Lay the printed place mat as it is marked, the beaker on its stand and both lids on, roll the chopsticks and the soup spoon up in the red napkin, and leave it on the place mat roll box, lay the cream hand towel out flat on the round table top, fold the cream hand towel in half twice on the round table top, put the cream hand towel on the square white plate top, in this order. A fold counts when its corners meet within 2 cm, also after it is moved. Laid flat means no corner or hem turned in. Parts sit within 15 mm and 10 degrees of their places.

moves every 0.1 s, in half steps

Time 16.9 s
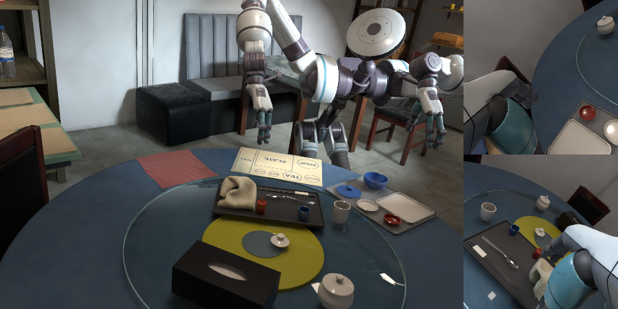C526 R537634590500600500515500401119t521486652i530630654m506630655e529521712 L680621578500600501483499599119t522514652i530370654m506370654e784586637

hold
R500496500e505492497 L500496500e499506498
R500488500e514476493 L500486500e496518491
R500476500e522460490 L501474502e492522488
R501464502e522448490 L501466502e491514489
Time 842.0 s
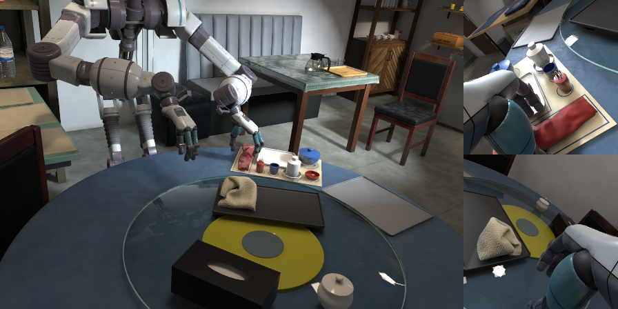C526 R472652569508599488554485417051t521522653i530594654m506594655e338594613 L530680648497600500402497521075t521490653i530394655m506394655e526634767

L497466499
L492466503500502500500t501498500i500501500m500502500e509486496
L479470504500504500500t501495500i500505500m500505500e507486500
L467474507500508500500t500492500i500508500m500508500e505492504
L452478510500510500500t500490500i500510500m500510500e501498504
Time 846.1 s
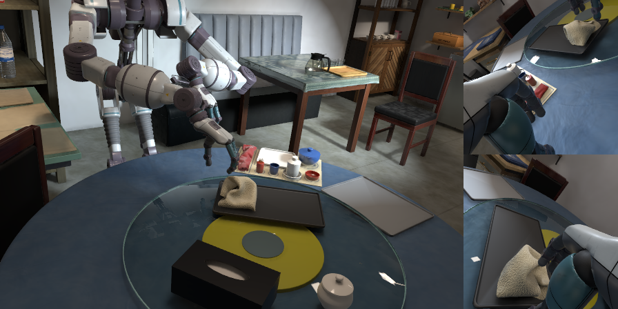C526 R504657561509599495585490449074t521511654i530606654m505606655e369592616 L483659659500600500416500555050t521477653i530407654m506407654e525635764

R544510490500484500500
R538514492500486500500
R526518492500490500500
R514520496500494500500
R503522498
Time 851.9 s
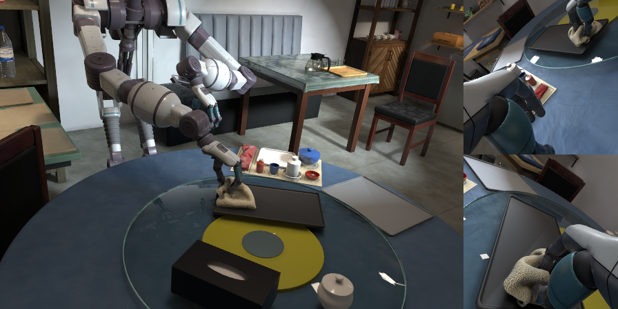C526 R511676560509599496590490457008t522547650i530575653m506578653e384602625 L483659659500600500416500555050t521477653i530407654m506407654e525635764

Rt500506498i500494498
Rt501511497i499491497m500496499
hold
Rt501513496i500489497m501496499
R502502499t501513496i500488497m501496499
Rm500496499
Rt501514495i499487496m500495499
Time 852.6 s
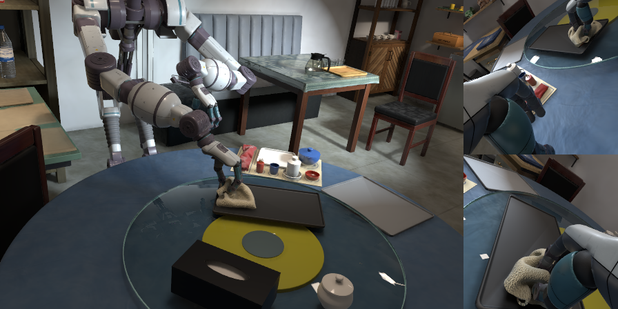C526 R511676560509599496590490457004t522549651i530574654m506574653e384602625 L483659659500600500416500555050t521477653i530407654m506407654e525635764

Rt501515495
Ri500487496m500495499
Rt501516494m500495498
Ri500486495
Ri499486495m501494498
hold
hold
Rt501517494m500495498
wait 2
R502500499i500485495
R502496499
R500492500m500494498
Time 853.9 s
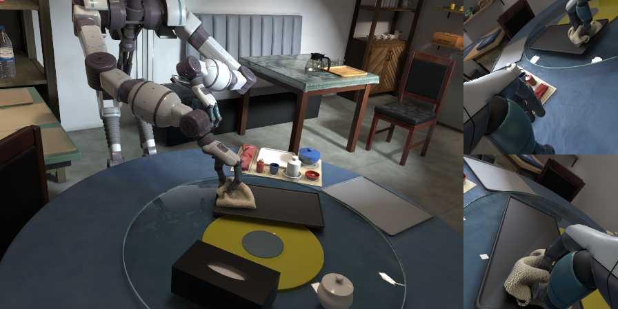C526 R511676560509599496590490457003t523549651i531573654m506573654e385602625 L483659659500600500416500555050t521477653i530407654m506407654e525635764

R500488500
R500482500
R500476500
R500472500t501518494i499485495
R500470500
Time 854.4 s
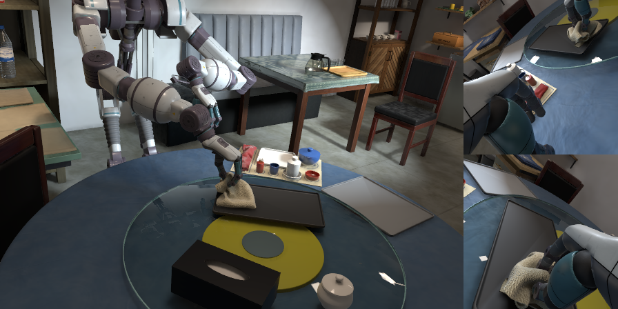C526 R511670560509599496590490457003t523549652i531573654m505572654e383600623 L483659659500600500416500555050t521477653i530407654m506407654e525635764

R500470500t501518493
R500470500t501519493i499484494m501493497e495480492
R501470502e495478492
R500468500
R498470504
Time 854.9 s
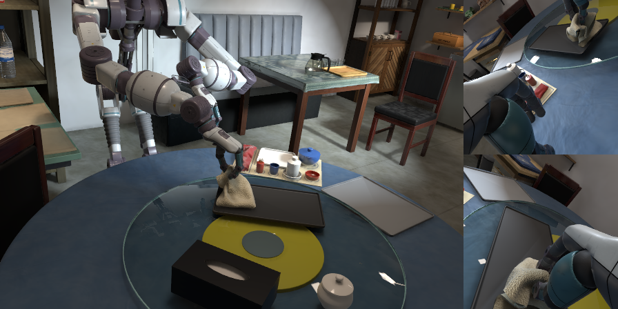C526 R511663560509599496590490457002t523549652i531573655m506572654e381595621 L483659659500600500416500555050t521477653i530407654m506407654e525635764

R497464502
R496460505
R494458506
R495456508
R494452506
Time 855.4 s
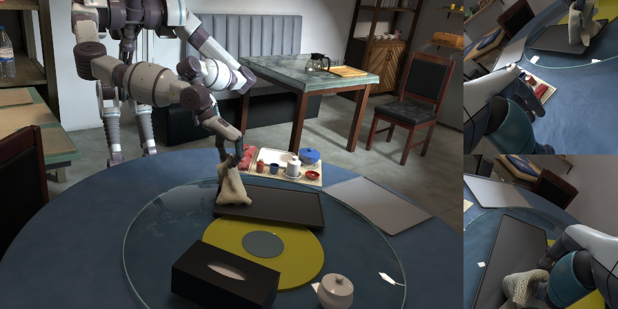C526 R510653561509599496590490457002t523549652i531573655m506572654e377591619 L483659659500600500416500555050t521477653i530407654m506407654e525635764

R495452508e485472488
R494454506e485470488
R494454509
R493454507
R495454508
